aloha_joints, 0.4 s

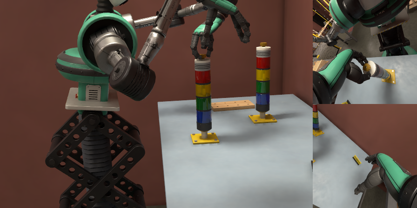R joints 30 72 29 120 81 -110 22, 379 -401 426, 0 1 -100, 100 0 0, 96, tips 15 -12 123, 21 106 124, 4 106 125, -13 107 122, -28 104 102. L joints 105 8 -81 72 132 -99 -82, 395 -81 334, 0 0 -100, 91 42 0, 32, tips 15 -24 124, 23 -71 126, 6 -70 125, -10 -41 59, -22 -41 53. Torso joints 238. Base. Camera 32 -1574 580, 11 96 -27, 99 -13 -6
[1.833, 0.134, -1.406, 1.265, 2.297, -1.731, -1.434, 0.33, 0.015, -0.024, 0.124, 0.023, -0.071, 0.126, 0.006, -0.070, 0.125, -0.010, -0.041, 0.059, -0.022, -0.041, 0.053, 0.525, 1.260, 0.501, 2.094, 1.420, -1.918, 0.383, 1.00, 0.015, -0.012, 0.123, 0.021, 0.106, 0.124, 0.004, 0.106, 0.125, -0.013, 0.107, 0.122, -0.028, 0.104, 0.102, 0.238, 0.000, 0.000, 0.000]

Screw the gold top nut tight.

[1.936, 0.454, -1.508, 1.713, 2.158, -1.152, -0.606, 0.34, 0.015, -0.023, 0.124, 0.024, -0.070, 0.126, 0.006, -0.071, 0.125, -0.010, -0.041, 0.064, -0.022, -0.040, 0.057, 0.526, 1.259, 0.503, 2.094, 1.421, -1.920, 0.383, 1.00, 0.015, -0.012, 0.123, 0.021, 0.106, 0.124, 0.004, 0.106, 0.125, -0.013, 0.107, 0.122, -0.028, 0.104, 0.102, 0.237, 0.000, 0.000, 0.000]
